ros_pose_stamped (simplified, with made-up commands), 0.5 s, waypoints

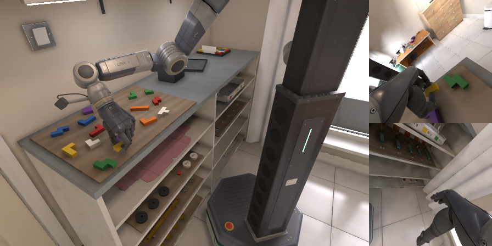R 219 -330 625, -1 0 -100, 100 1 -1, 96, tips 15 -12 123, 21 106 124, 4 106 125, -13 107 122, -28 104 102. L -88 604 909, 0 0 -100, 76 65 0, 6, tips 18 -31 107, 19 -61 108, 6 -44 66, -10 -41 58, -21 -40 52. Base. Camera -620 503 1327, 81 -16 -56, -22 -98 -4
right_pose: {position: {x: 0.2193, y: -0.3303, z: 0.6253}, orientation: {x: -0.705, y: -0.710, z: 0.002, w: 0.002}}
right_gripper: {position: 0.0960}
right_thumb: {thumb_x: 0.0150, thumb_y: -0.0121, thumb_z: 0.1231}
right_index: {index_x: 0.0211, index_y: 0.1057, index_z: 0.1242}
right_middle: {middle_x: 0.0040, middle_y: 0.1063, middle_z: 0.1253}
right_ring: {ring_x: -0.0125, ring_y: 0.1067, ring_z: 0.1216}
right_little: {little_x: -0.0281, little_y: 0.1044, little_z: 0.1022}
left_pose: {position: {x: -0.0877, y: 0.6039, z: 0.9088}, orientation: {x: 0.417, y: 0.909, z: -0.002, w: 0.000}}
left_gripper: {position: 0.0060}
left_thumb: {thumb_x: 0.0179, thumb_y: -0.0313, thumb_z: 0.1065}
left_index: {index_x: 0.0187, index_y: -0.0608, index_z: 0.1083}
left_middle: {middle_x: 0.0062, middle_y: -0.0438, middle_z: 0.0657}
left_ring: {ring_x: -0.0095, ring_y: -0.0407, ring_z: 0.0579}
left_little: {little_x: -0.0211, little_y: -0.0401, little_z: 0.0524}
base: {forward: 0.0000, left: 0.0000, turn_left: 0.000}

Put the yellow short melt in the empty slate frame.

right_pose: {position: {x: 0.2189, y: -0.3305, z: 0.6246}, orientation: {x: -0.707, y: -0.707, z: 0.001, w: 0.000}}
right_thumb: {thumb_x: 0.0149, thumb_y: -0.0120, thumb_z: 0.1231}
left_pose: {position: {x: -0.0486, y: 0.5952, z: 0.9188}, orientation: {x: 0.474, y: 0.881, z: -0.003, w: 0.000}}
left_gripper: {position: 0.0000}
left_thumb: {thumb_x: 0.0181, thumb_y: -0.0367, thumb_z: 0.1031}
left_index: {index_x: 0.0200, index_y: -0.0516, index_z: 0.1037}
left_middle: {middle_x: 0.0062, middle_y: -0.0448, middle_z: 0.0624}
left_ring: {ring_x: -0.0102, ring_y: -0.0433, ring_z: 0.0556}
left_little: {little_x: -0.0216, little_y: -0.0419, little_z: 0.0505}
base: {forward: 0.0001, left: -0.0002, turn_left: 0.000}
